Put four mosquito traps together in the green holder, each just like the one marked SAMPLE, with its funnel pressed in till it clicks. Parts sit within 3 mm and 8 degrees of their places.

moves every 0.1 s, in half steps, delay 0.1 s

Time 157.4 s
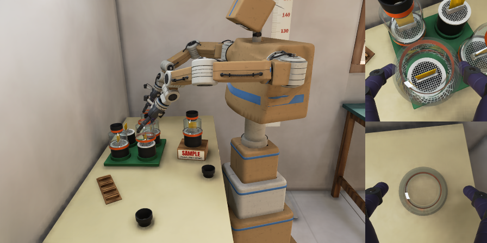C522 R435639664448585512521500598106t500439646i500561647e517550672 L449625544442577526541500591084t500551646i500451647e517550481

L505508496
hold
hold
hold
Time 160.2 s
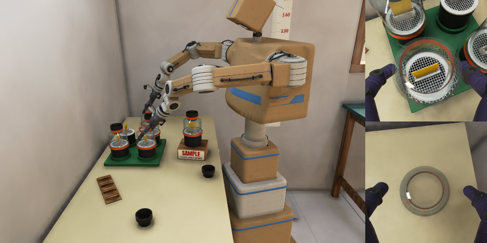C522 R435642664448585512521500598106t500439646i500561647e515552671 L449631543441577526541500591086t500552646i500450647e518554482

R503544497 L503488497t500505500i500495500
R504542499t500507500i500494500 L503476497t500511500i500489500
R504524499t500513500i500488500 L504458493t500508500
R504508499i500488500 L504442484499496498500t500504500i500494500
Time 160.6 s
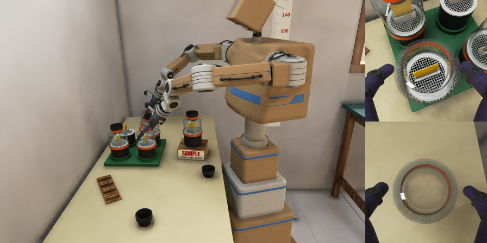C522 R435651664449585512521500598104t500440646i500560647e513555669 L449629543441577526541500591097t500558646i500445647e518552481

R504496499i500488500 L507440454499492496500
R504494499t500495500i500496500 L509444420500488494500t500489500i500506500
R503492497t500503501i500486501 L511464398500484494500t500484500i500511500
R503492497t500512500i500477499 L513486392500484494500t500488500i500512500
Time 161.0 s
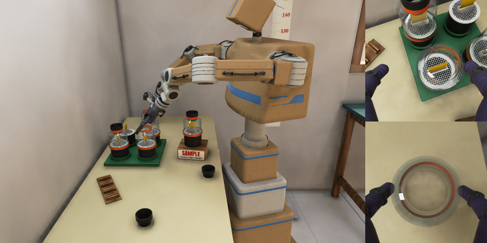C522 R435652664448585512521500598089t500446646i500551647e513556669 L450617531442578522534499594099t500557646i500441647e518542468

R502486499t500517500i500477498 L512502390500484494500i500512500
R501476496t500521499i500475497 L512510388498484494500t500499500i500505500
R499462484t500521499i500474497 L513518392498484494500t500498500i500505500
R496448468 L514522389498482494500t500505500i500504500
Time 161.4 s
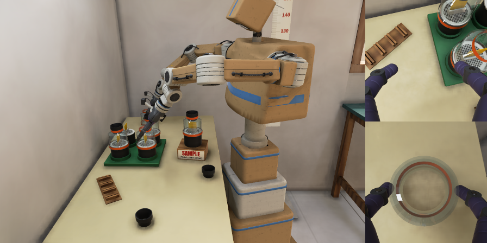C522 R435649663448585512521499598084t500447646i500548647e514554669 L452618507443581515523498597078t500548646i500453647e523542452

R491438442 L514526393498484494500t500497500i500514499
R485432423 L511528392500484494500t500500499i500503500
R483434411 L512532394501484496500t500490499i500510499
R482440407e454472451 L512536396499484498500t500498500i500493500
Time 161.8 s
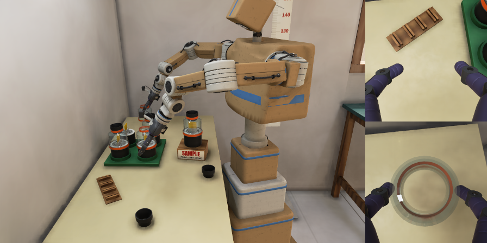C522 R432636650448585512521500598084t500448646i500548647e510548666 L455624483445583508510498599069t500547646i500461646e529545439

R482444405e448470440 L513538398498482499500i500494500
R483446403 L513540398499482496500
R483450403 L511542400499484496500
R480450400 L511546400498484499500t500501500
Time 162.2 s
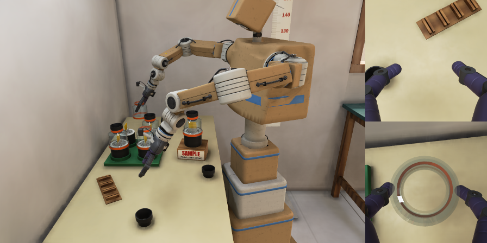C522 R428625629448585511521500598084t500448646i500548647e500542653 L457633461446584500497498600072t500545646i500456646e535550430

R482456401 L511550405498484501500
R481458397 L511554407498484501500
R481462397 L511552426498486501500
R481466397 L508544450500488500500
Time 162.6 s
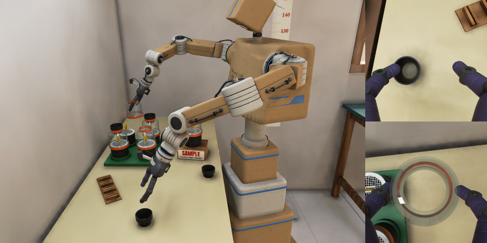C522 R423616607448585512521499598084t500448646i500548647e493538635 L459645440447585493486500599074t500545646i500455646e539557426

R481472397 L506532471500492500500
R482484399 L505522488498494501500
R486516419 L504510499
R491548444
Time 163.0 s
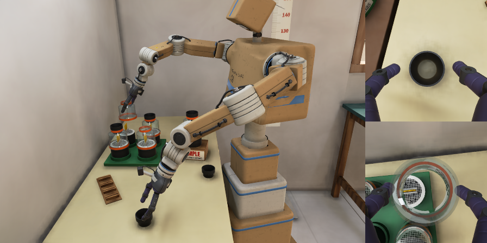C522 R419612585449585512521499598084t500448646i500548647e490539613 L460653435448585489480500598074t500545646i500455646e540560426

R496560472
R501556496
R504540505
R503520503
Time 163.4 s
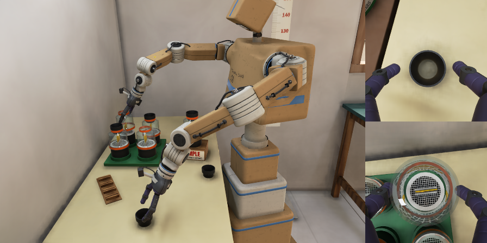C522 R418625579449585512521499598084t500448646i500548647e489547608 L460653435448585489480500598074t500545646i500455646e540560426

R505506503
R505500503
R503498503
hold
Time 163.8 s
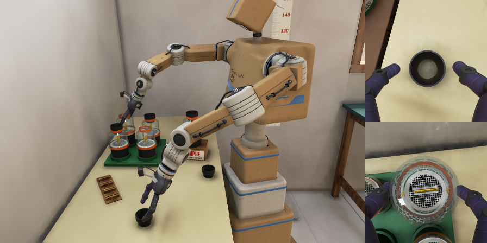C522 R418627579448585512521499598084t500448646i500548647e489548608 L460653435448585489480500598074t500545646i500455646e540560426

hold
hold
R506496505
R506498506 L502496506
R504498507
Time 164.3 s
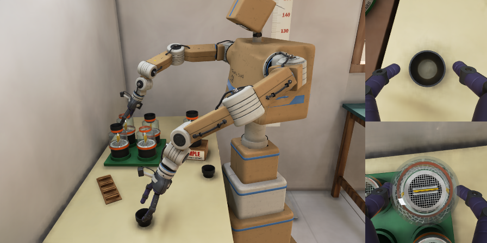C522 R418627580448585512521499598084t500448646i500548647e489547608 L460653435448585489480500598074t500545646i500455646e539560426

hold
R503496503
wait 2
R502500501
R502504501
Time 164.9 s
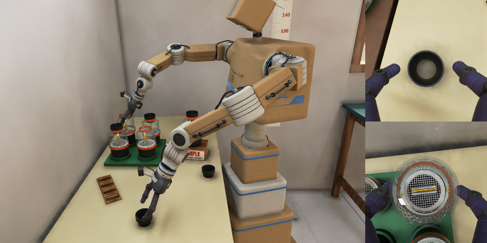C522 R418627580448585512521499598084t500448646i500548647e489548608 L460653435448585489480500598074t500545646i500455646e539560427

R503506503
R503508503
R503510503
R502510501
